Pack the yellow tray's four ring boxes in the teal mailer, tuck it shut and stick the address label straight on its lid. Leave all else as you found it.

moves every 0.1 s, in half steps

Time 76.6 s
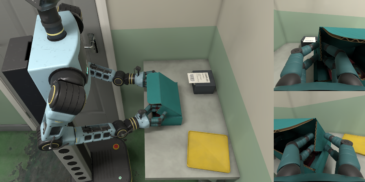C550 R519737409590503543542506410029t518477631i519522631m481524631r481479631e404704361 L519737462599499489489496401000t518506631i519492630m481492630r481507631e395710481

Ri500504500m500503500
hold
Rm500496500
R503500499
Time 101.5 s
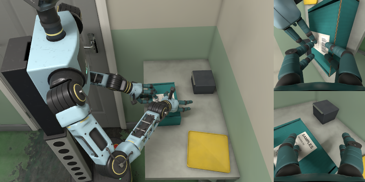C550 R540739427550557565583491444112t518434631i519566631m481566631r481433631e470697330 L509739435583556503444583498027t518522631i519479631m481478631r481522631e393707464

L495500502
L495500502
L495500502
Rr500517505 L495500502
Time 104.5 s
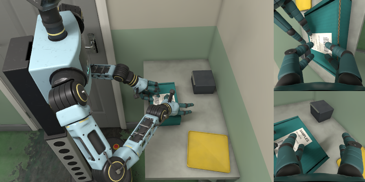C550 R539735417552558563582487444112t518434631i519566631m481566631r481444635e467692321 L512737437572569492431572508028t518522631i519478631m481478631r481522631e402711469

R492512420r500490496 L528516510499502502500
R493526451e492470468 L521528507
R494532480e498490490 L519534506
R496526494e501498498 L528528506
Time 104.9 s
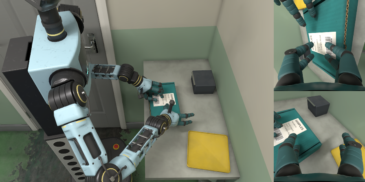C550 R538738406552557563582487445112t518434631i519566631m481566631r481435631e464686313 L517740438571570491431572509028t518522631i519478631m481478631r481522631e407712470

R496516498e499502502 L543516506
Re499502502 L559510504
L572506506t500504501
L576506505t500505502r500505502
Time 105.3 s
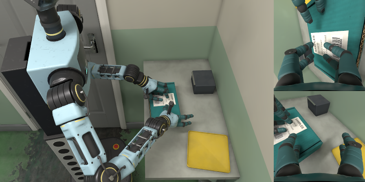C550 R537739406552557564582487444112t518434631i519566631m481566631r481436632e464686314 L525741438571570491431572508024t518518630i519478631m481478631r481518630e415712469

Rr500497499 L576504505r500507502
R500508500496498498500 L572504501t501507502
L555506485t501508502r500508502
Rr500497499 L531508470r500509502e536496494
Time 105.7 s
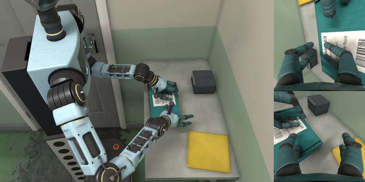C550 R538739406552557564582488444112t518434631i519566631m481566631r481435631e465686313 L536741438571570491431572508025t519519630i519478631m481478631r481519630e426712467

L495510467t500508502r500509502e505500498
Rr500496499 L464510473t500509503r500510503
L440512482
L428512490t500510503r500511503
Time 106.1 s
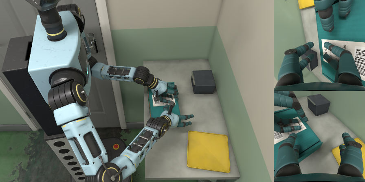C550 R538739406551557564582488445112t518434631i519566631m481566631r481433631e465685313 L534741434572569491431572508025t519519631i519478631m481478631r481519630e424712467

L423512496t500511502r500512503
L422512498t500512502
L428512499t500512502r500513503
L440512497t500512502r500513502
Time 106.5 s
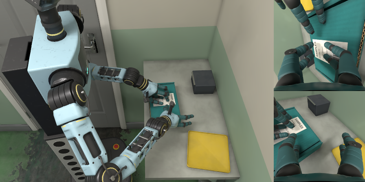C550 R538739406551557564582488445112t518434631i519566631m481566631r481434631e465685313 L522741433572569491432572508026t519520631i519478631m481478631r481519631e413712468

L459512499t500513502r500514502
hold
Lt500513502r500515502
Lt500513502
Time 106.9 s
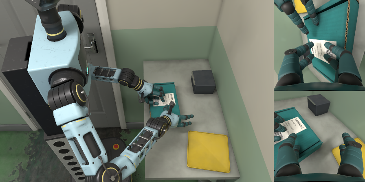C550 R538739406551557564582488445112t518434631i519566631m481566631r481434631e465685313 L518741432572569491432573508026t519520631i519478631m481478631r481520631e409712469

Lt500514502r500515502
Rr500498498 Lr500516502
R497500501 L490506502
R496488498 L485492504t500514502r500516502
R493466490496500498500 L475468507t500527499i500489500m500489500r500528499
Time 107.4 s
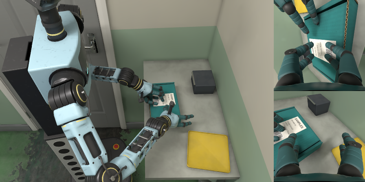C550 R538739406551558563582487445112t518434631i519566631m481566631r481433630e465685313 L517740432572569491431572508031t519525632i519478631m481477631r481525632e408712469

R487436479498504499500r500499500 L462438512499500502500t500540495i500477500m500477500r500542495
R475426458499512502500r500501501 L455422517493496501500t500541492i500475500m500476500r500543492
R459438434499522508500 L451424526488490501500t500522496m500482500r500518497
R449452414497528512500 L452436534484484502500t500495502r500496502
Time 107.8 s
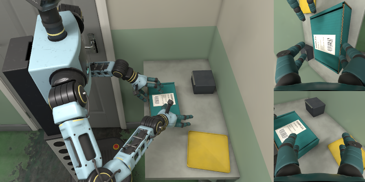C550 R534728398555559559578489439112t518434631i519566631m481566631r481433630e461679307 L510729435571570490430572504095t519565626i519454631m481454631r481563627e403711469

R444464403498532514500r500501501 L455446537482480501500t500484505r500486504
R449470412499530513500 L461454533482482501500t500485504r500487503
R460478432498524510500 L470464528486484502500
R472484459499516506500 L480476520
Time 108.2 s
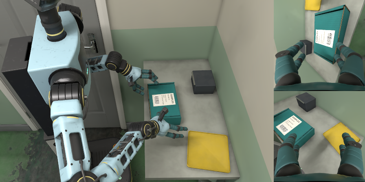C550 R526723383559564549568493427112t518434631i519566631m481566631r481434631e454663298 L504721440571569490430571490081t519549631i519452631m481452631r481549631e397709468

L488488512
Lt500499500
hold
hold
hold
